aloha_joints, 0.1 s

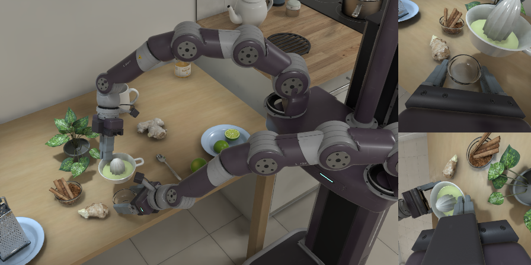R joints 37 54 20 55 -144 -52 110, 556 -433 114, 34 32 -88, 22 -94 -26, 5. L joints -39 89 1 47 121 25 43, 558 -314 28, 38 -76 -52, -90 -44 -1, 73. Torso joints 689. Camera 898 534 1065, -44 -61 -65, -82 58 1
[-0.677, 1.554, 0.014, 0.822, 2.111, 0.428, 0.744, 0.78, 0.644, 0.940, 0.348, 0.961, -2.519, -0.907, 1.924, 0.06, 0.689]

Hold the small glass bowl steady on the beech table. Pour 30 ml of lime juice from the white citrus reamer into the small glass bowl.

[-0.678, 1.558, 0.011, 0.819, 2.106, 0.423, 0.749, 0.74, 0.600, 1.090, 0.264, 0.813, -2.564, -0.963, 1.915, 0.00, 0.689]
